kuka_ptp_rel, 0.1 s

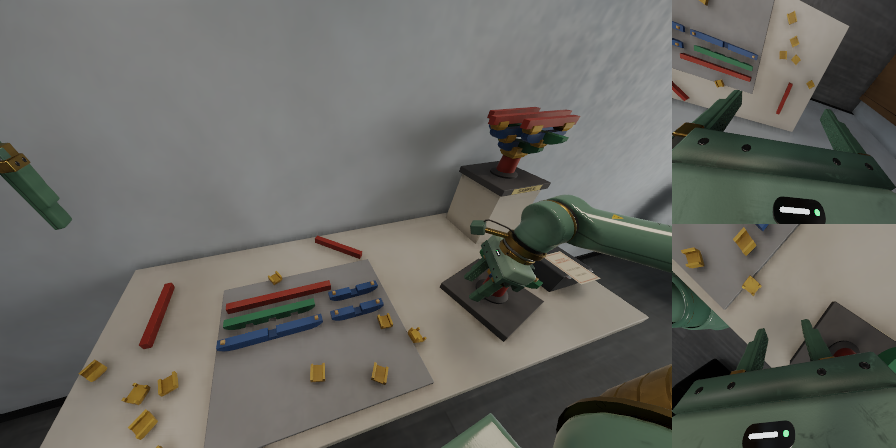R joints 98 107 -103 121 -108 79 -63, 313 -453 166, 17 23 -96, 80 -61 -1, 48. L joints 142 41 -116 90 163 -119 84, 470 249 440, 0 0 -100, 0 100 0, 110. Torso joints 349. Base. Head -23 38. Camera 141 -34 598, 73 -31 -61, -39 -92 0

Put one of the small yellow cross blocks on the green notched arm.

R: PTP_REL {A1 -0.45, A2 -0.87, A3 -1.52, A4 0.15, A5 1.66, A6 -2.71, A7 -1.84}
